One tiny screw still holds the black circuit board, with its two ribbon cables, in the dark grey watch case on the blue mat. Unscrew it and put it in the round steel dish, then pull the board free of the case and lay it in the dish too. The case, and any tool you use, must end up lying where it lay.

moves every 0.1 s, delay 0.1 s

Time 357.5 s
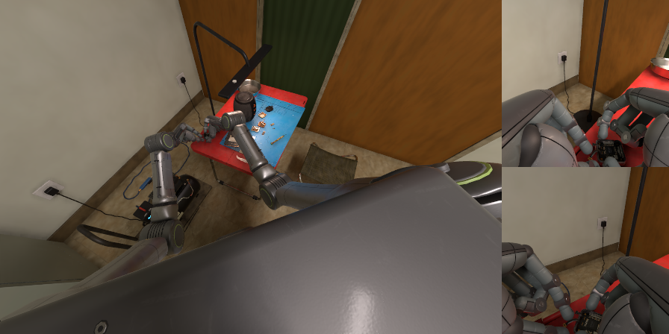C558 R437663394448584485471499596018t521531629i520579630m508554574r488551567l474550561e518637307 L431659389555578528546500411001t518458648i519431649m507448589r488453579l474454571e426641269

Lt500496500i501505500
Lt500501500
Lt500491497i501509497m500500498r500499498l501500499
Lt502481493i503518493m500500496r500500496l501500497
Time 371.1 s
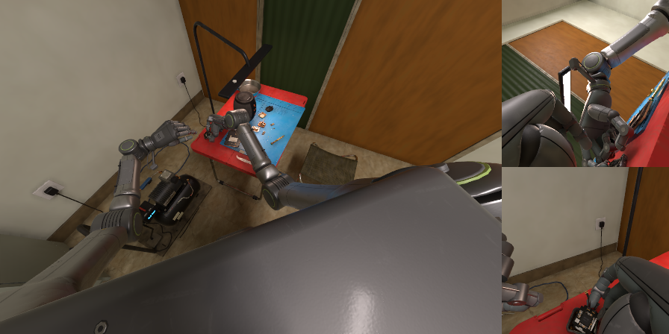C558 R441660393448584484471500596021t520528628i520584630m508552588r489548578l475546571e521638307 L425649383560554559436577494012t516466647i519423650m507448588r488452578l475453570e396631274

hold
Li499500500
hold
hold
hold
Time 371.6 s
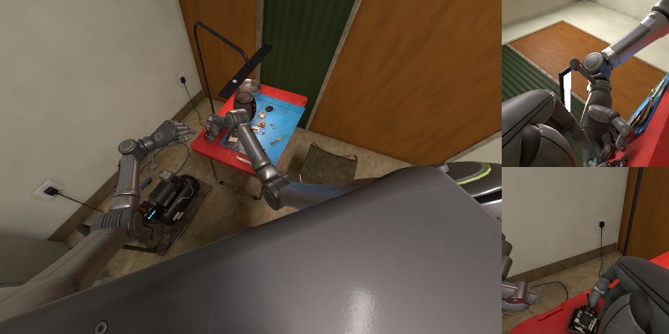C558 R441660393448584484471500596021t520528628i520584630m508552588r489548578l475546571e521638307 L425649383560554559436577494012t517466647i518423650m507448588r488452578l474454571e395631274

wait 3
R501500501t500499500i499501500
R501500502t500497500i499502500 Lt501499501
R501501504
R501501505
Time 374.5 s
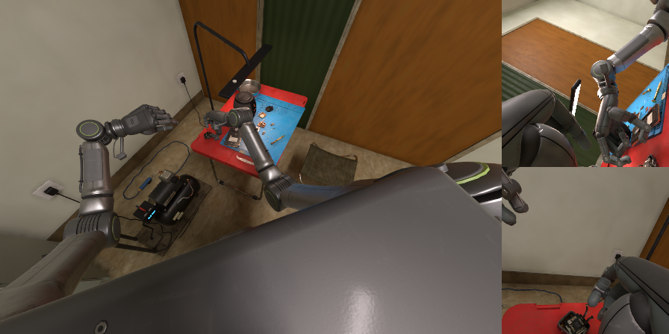C558 R444655393461592501441474577025t520526628i520586630m508552588r489548578l475546571e523640305 L410623377544566561417556498011t518465648i518423650m507448588r488452578l474454571e381626271

R502496493518483492500 L488450500504502526500
R501496495518483491500 L488450500504501526500
R500497496518483491500 L489452500503502525500
R500497496518483491500 L489456500503501524500
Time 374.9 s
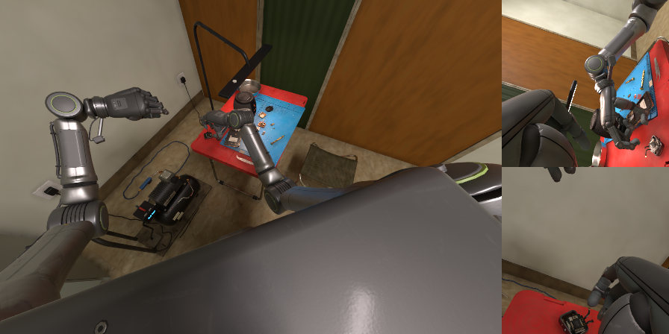C558 R445654392468594512428468561025t520526628i520586630m508552588r489548578l475546571e523640304 L406610378528573563406535501011t518465648i518423650m507448588r488452578l474454571e377619276

R500498497518483491500 L491462500503501520500
R500498497518483491500 L493470500502501516500
R500499497518483491500 L496480500
R499499497517483491500 L498489500501500506500
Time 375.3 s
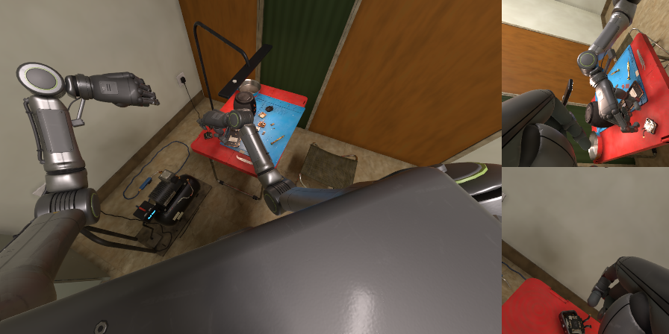C558 R445654392474593526414466537025t520526628i520586630m508552588r489548578l475546571e522641303 L402599378512575565401513503011t518465648i518423650m507448588r488452578l474454571e373610283

R499500498517483491500
R498501499517483490500
R497502499517483490500 L501498499500500500500
R496503499517483490500
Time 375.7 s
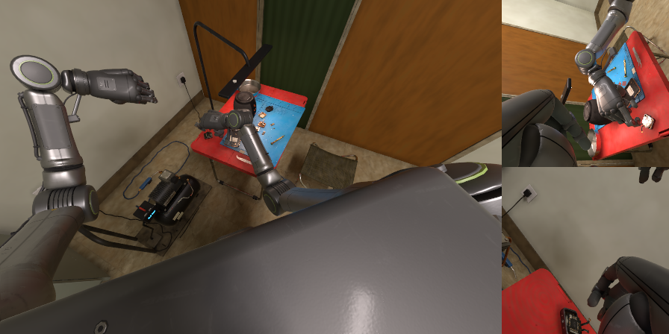C558 R444654392478590537406469518025t520526628i520586630m508552588r489548578l475546571e521641302 L402598378510575565401511503011t518465648i518423650m507448588r488452578l474454571e373609284

R495504500517483489500
R495504501517483489500
R495505501517483489500
R496505501516484489500
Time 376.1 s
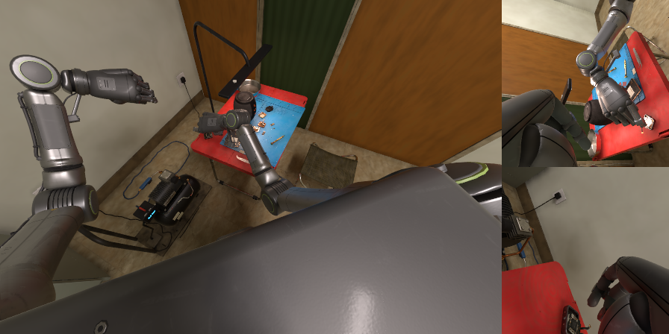C558 R443656393480584551402481493025t520526628i520586630m508552588r489548578l475546571e519640303 L402598378510575565401511503011t518465648i518423650m507448588r488452578l474454571e373609284

R495506502515484490500
R494506504514486490500
R493507507512488491500
R492507509510491492500
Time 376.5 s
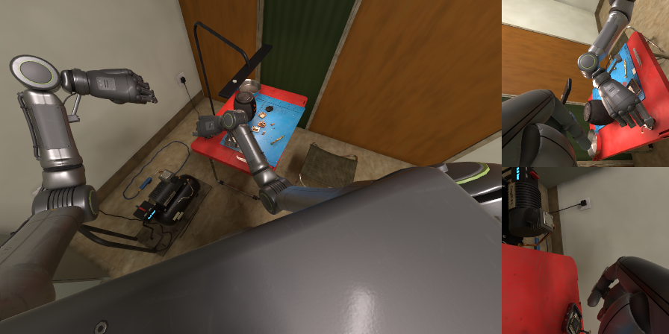C558 R441657394480577560403494475025t520526628i520586630m508552588r489548578l475546571e518639303 L402598378510575565401511503011t518465648i518423650m507448588r488452578l474454571e373609284

R494505507507494495500
hold
hold
hold
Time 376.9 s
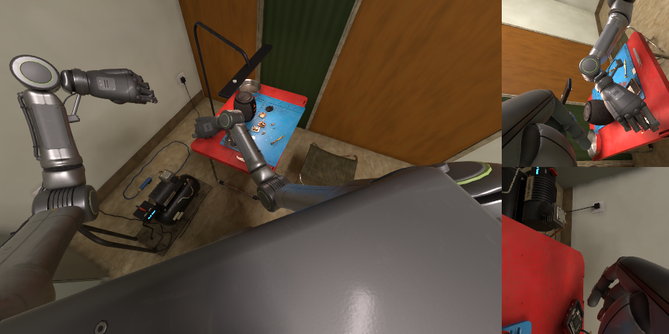C558 R439659396480574564405500470025t520526628i520586630m508552588r489548578l475546571e516637305 L402598378510575565401511503011t518465648i518423650m507448588r488452578l474454571e373609284

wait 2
R501501500
R501503500
R501505500
R501505500
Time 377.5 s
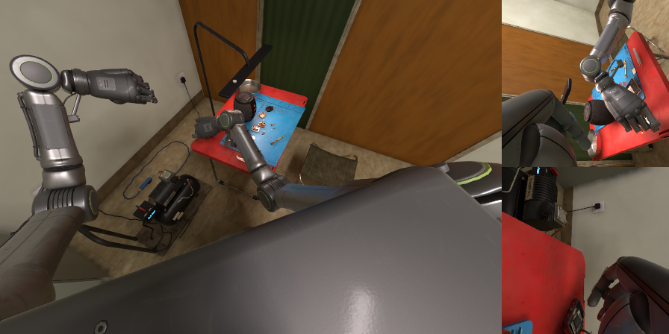C558 R439660396480574564405500470025t520526628i520586630m508552588r489548578l475546571e517638305 L402598378510575565401511503011t518465648i518423650m507448588r488452578l474454571e373609284

R500504500
R500503500
hold
R501501499
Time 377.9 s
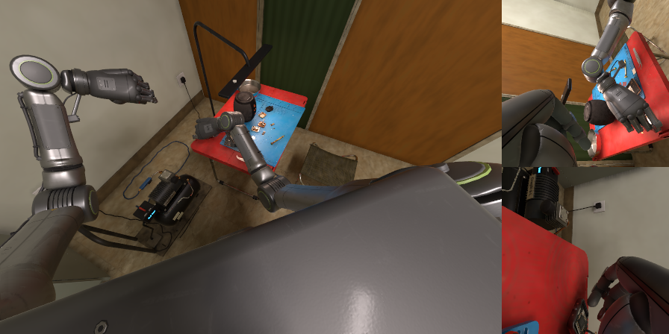C558 R439661397480574564405500470025t520526628i520586630m508552588r489548578l475546571e517638305 L402598378510575565401511503011t518465648i518423650m507448588r488452578l474454571e373609284

hold
hold
hold
R500499500t500502500i500498500
Rt501505500i501494500
